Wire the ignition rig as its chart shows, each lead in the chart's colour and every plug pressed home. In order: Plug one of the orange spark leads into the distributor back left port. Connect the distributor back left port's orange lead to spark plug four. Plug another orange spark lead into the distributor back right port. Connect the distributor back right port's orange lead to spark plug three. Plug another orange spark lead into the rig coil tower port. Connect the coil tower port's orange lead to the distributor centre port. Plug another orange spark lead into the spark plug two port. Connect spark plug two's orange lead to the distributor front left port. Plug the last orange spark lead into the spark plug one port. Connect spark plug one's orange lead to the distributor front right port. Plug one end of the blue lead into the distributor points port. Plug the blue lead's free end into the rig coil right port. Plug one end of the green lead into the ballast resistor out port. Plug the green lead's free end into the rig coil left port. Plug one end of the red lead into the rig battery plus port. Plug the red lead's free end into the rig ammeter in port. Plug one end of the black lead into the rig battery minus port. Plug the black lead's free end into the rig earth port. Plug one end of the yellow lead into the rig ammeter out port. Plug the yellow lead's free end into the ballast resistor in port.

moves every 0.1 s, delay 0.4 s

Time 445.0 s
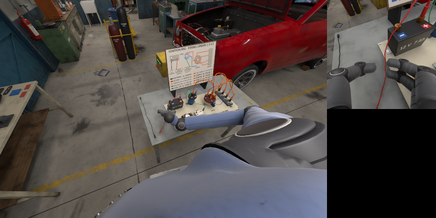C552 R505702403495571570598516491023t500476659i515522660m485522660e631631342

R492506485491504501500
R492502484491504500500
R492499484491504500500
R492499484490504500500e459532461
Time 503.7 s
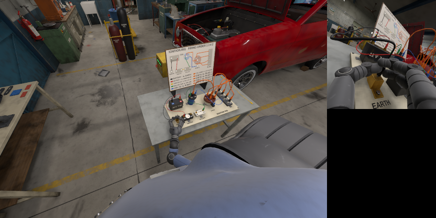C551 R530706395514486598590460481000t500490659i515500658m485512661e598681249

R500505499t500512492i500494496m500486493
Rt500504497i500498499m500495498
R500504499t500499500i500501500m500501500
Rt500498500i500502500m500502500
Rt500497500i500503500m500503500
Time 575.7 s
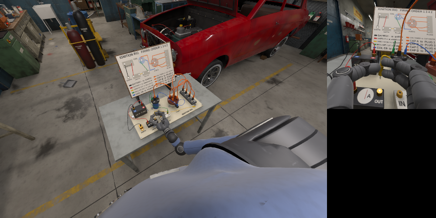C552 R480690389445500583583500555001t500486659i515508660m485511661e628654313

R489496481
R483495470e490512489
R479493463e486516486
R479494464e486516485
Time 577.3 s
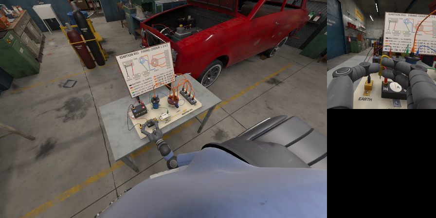C552 R466686366445500584584500555001t500486659i515508660m485511661e618666301

R519503531e516481517
R516502526e513484514
R513502520e510487511
R509501514
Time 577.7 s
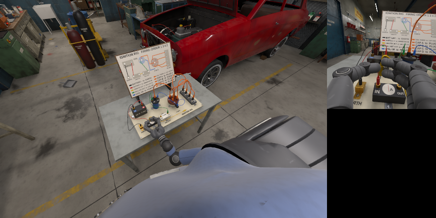C552 R471687375445500584584500555001t500486659i515508660m485511661e622662306

R506500511
R503500506
R501499501
hold
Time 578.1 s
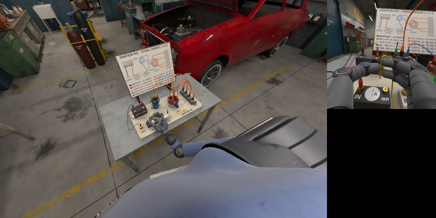C552 R478689386445500583583500555001t500486659i515508660m485511661e627656312

hold
hold
R500507498502500501500
R501515497503500501500
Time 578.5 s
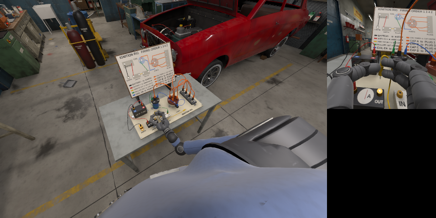C552 R480690389445500583583500555001t500486659i515508660m485511661e628654313

R501517496
R501513498501500500500
R500507499
hold
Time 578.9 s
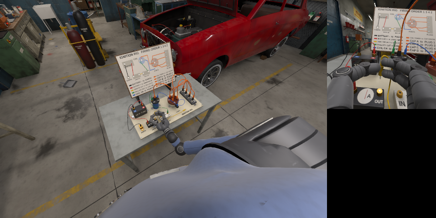C552 R480691389445499583583500555001t500486659i515508660m485511661e628655313

R499499498
hold
hold
hold
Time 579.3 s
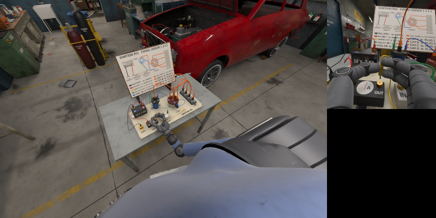C552 R480697389445497583583499555001t500486659i515508660m485511661e626657311

R501502497501500500500
R502505496502500500500
R500505498
R498503501
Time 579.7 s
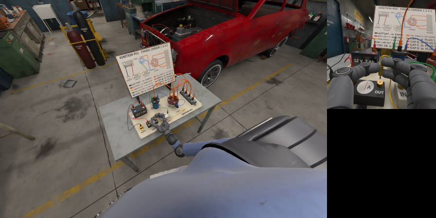C552 R480697389445497583583499555001t500486659i515508660m485511661e626657310

R497502503e497500505
R498501502
R499501500
R499501499
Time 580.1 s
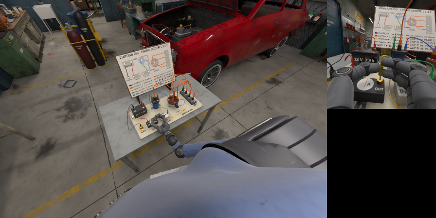C552 R481699388445496583583498555001t500486659i515508660m485511661e626658310

R500501498
R500502498
hold
hold
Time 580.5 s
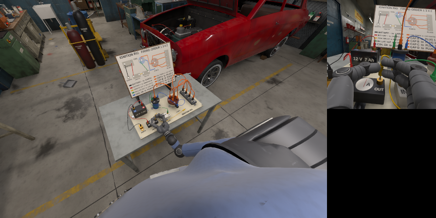C552 R480700389445496583583498555001t500486659i515508660m485511661e625658311

hold
R501500497
R501502496
R501505496
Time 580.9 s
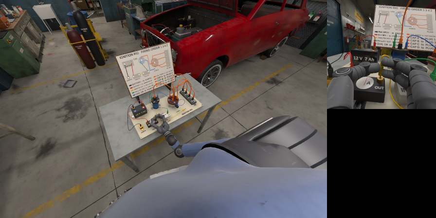C552 R480701389445496583583498555001t500486659i515508660m485511661e624658310

R501508497
R501509497500500500500t500518488i500486492m500484491
R501510497
R501510497
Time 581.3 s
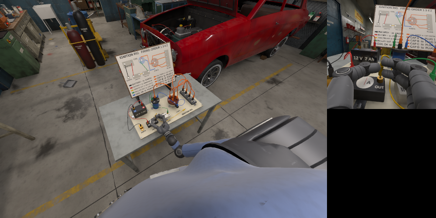C552 R480701389445496583583498555001t500486659i515508660m485511661e624658310

hold
hold
hold
R501504496
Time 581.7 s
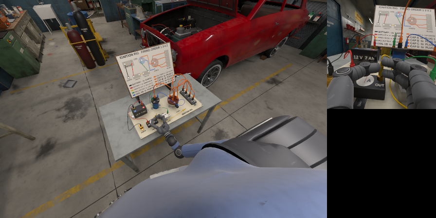C552 R480702389445494583584499555001t500486660i515508661m485511661e623659310

R501503496
R501504496
R502505496
R502507496
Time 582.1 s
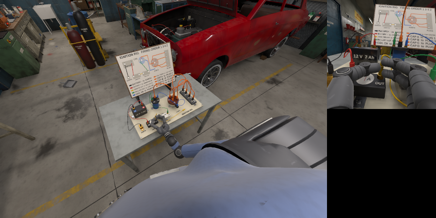C552 R480703389445495583584499555001t500487660i515508661m485511661e623659309

R501508496
R501509496
hold
R501510496
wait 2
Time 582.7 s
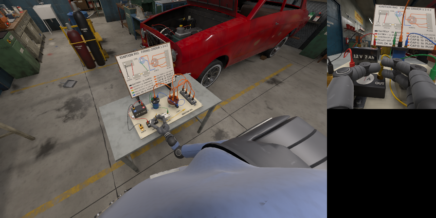C552 R480703390445495583584499555001t500486660i515508661m485511662e623660309

hold
hold
R501503497
R500498498e503496504
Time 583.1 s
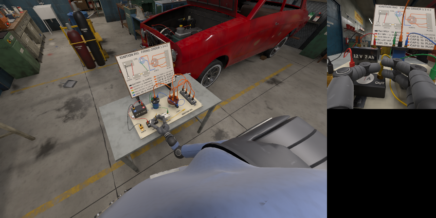C552 R480704390445494583584499555001t500486660i515508661m485511662e623660310

R500497498
hold
R500497498
hold
hold
